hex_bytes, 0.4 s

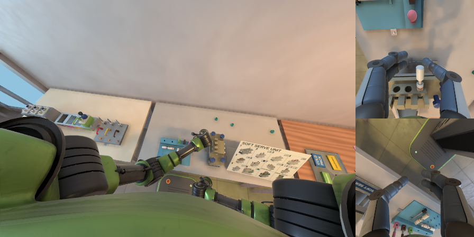R 167 947 25, 0 100 0, -82 0 -58, 26, tips 0 -22 145, 12 21 147, -12 21 146. L 179 892 319, 0 100 1, 29 -1 96, 30, tips 0 24 145, 12 -23 146, -12 -23 147. Base. Camera 1022, 0 86 51, 100 0 0

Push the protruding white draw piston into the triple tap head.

800800800800800800CAC8008008008008008008008008007FA7B87F78088008BFC3E800800800800800800800800800800800800
